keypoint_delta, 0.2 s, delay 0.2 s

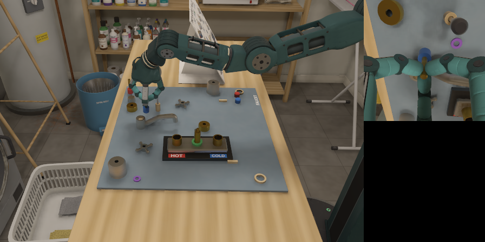R -115 597 909, -8 100 5, 87 9 -49, 5, tips 0 -11 135, 9 5 136, -9 5 136. Base. Camera 680, 0 60 80, 100 -1 0

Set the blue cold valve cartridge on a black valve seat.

R562457458503500493497499501t500504498i494496496m506496496
